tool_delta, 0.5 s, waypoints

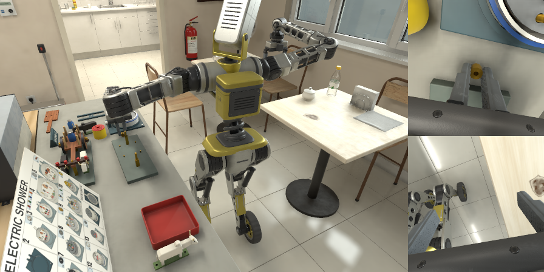R 400 456 1479, 0 100 0, 94 0 34, 110. L -406 672 1077, 0 100 0, 90 0 44, 16. Base. Camera 697, 0 54 84, 100 1 0

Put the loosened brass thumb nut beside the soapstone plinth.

R500500500 L501500504500500500514
